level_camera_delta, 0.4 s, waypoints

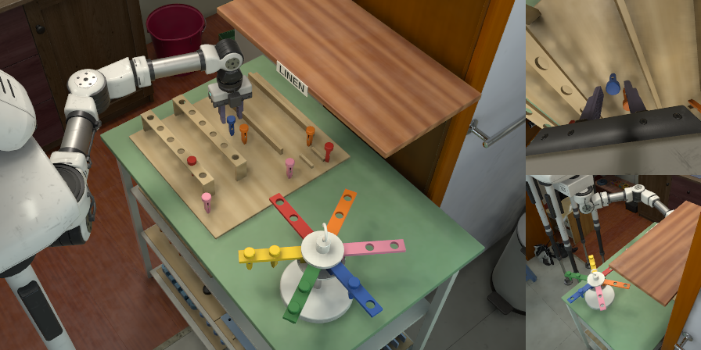R -79 1326 1301, 0 100 0, 93 0 38, 38. Camera 1411, 1 77 63, 100 -1 0

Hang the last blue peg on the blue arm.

R500507500500500500462
